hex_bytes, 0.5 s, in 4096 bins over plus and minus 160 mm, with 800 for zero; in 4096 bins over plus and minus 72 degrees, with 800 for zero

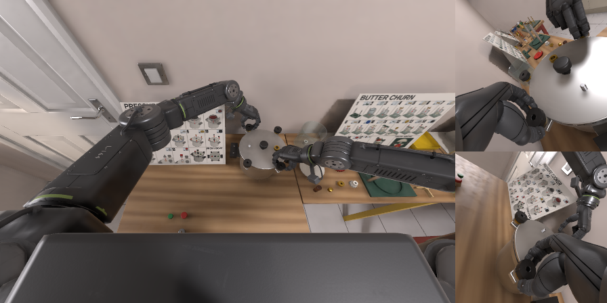R 202 514 257, 0 100 0, -77 0 64, 29, tips 12 18 105, 21 60 105, 5 59 105, -8 34 48, -18 34 43. L 94 513 449, 0 100 0, -100 0 -4, 28, tips 13 -19 105, 21 -60 105, 5 -60 105, -8 -35 48, -18 -34 43. Base. Head 0 58. Camera 677, 0 85 53, 100 0 0

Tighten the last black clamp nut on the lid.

7FE8058028067FA2A68817FC7C480280182D8007FF83D8038067F880D80080080081680E80F7FA8062AC8BD8008458038057C18068007C9803800800800800800800800800800800800
